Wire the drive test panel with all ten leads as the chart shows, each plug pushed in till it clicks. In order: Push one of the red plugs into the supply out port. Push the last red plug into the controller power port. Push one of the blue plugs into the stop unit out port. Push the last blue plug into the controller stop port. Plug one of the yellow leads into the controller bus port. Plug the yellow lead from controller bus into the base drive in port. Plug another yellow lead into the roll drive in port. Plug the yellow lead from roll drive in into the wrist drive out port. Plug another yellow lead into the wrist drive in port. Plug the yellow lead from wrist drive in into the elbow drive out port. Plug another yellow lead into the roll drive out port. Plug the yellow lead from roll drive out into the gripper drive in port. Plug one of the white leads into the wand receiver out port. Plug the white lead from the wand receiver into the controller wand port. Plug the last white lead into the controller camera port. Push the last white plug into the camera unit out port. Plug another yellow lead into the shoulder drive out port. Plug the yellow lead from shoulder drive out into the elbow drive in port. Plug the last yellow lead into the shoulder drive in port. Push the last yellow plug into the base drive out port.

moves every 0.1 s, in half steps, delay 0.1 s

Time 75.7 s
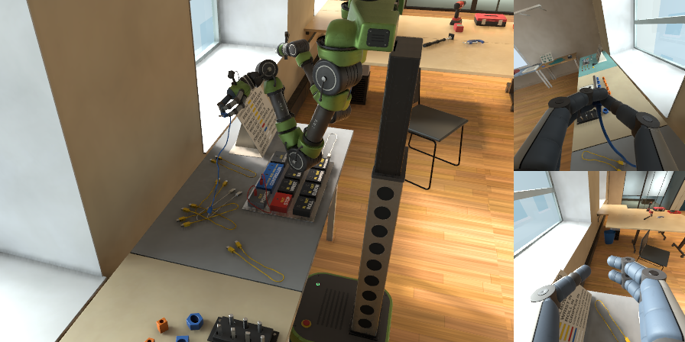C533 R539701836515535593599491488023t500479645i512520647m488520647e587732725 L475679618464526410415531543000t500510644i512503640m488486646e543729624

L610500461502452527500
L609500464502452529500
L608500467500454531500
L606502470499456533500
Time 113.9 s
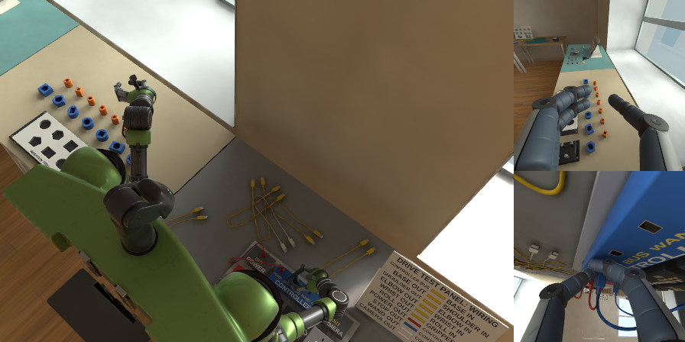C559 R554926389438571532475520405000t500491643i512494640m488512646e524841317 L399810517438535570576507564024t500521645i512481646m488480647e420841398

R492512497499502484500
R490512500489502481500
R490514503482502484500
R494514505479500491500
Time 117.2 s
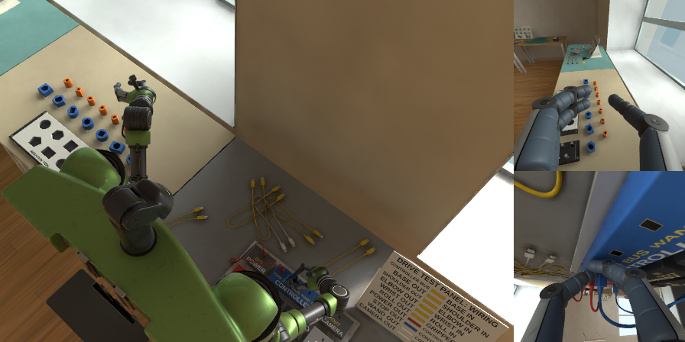C559 R554926389438575524476512404000t500492643i512493638m488513647e525841319 L399810517438535570576507564024t500521645i512481646m488480647e420841398

R499516494511500499500
R499516494
hold
R500516497502500501500
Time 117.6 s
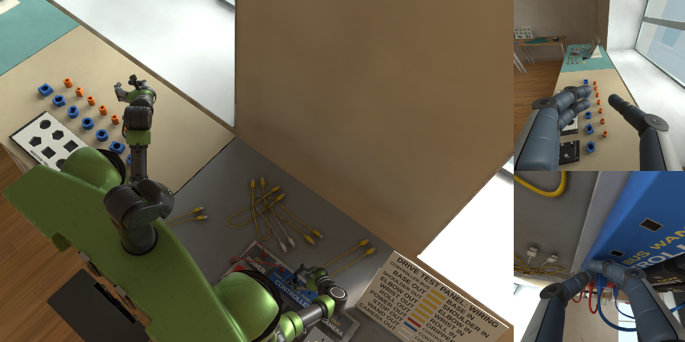C559 R554926389440575528476517404000t500493643i512492639m488513647e522842317 L400810517438535570576507564024t500521645i512481646m488480647e421841398

hold
hold
hold
R500496500
R500492500t500516491i500495498m500482492
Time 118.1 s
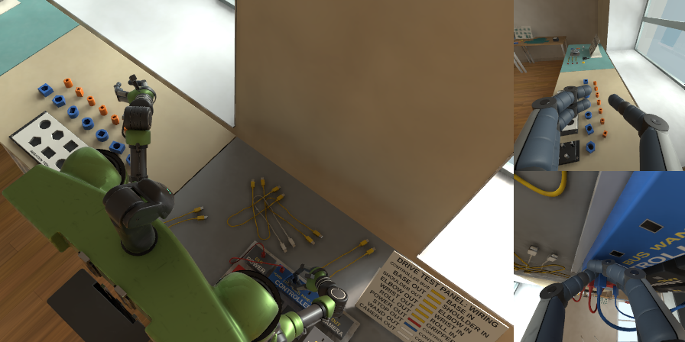C559 R554926389440575529476518404000t500492643i512492639m488513647e522842317 L399810517438535570576507564024t500521645i512481646m488480647e420841398

Rt500506497i500498499m500494498
Rt500499500i500500499m500501500
R500494497t500498500i500501499m500501500
Rt500498500i500502499m500502499
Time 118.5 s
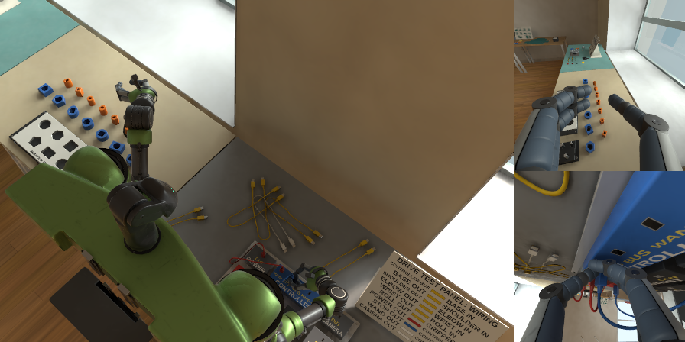C559 R555925389440575528476517404000t500491643i512494640m488515648e521842316 L400810517438535570576508564024t500521645i512481646m488480647e420841398

Rt500500499
Rt500501500
hold
R500498497t500499500i500502500
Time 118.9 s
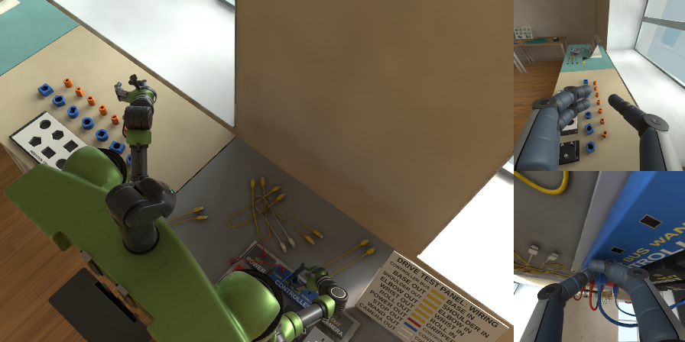C559 R555925389440575528476517404000t500491642i512495639m488517647e521842316 L400810517438535570576508564024t500521645i512481646m488480647e420841398

R500488497t500499500
R498476496m500499500
R498468499
R498466499t500498501
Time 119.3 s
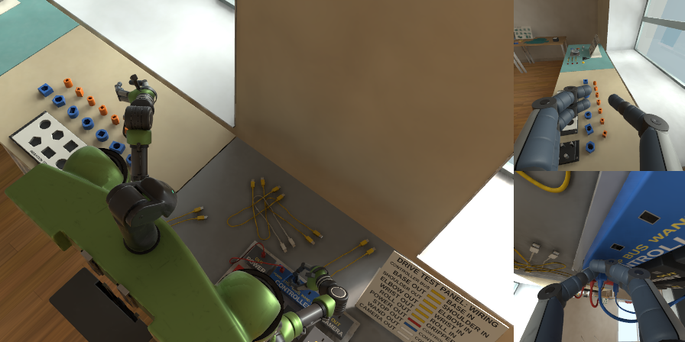C559 R555923389440575528476517404000t500491642i512496639m488517647e520842316 L400810517438535570576508564024t500521645i512481646m488480647e420841398

R498474499i500502501
hold
Rt500495501i500512504m500498500
Rt500495503i500512508m500495500
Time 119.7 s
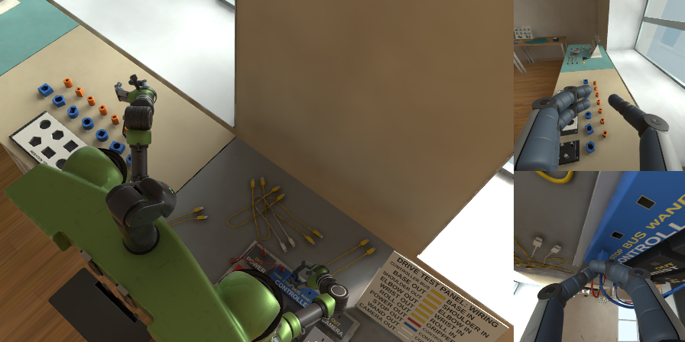C559 R555919389440575528476517404000t500491642i512496639m488517647e518843314 L400810517438535570576508564024t500521645i512481646m488480647e420841398

Rt500496503m500494500
Ri500506505m500494500
Rt500502501i500503503m500499500
Rt500503500i500501502
Rt500504500i500500502
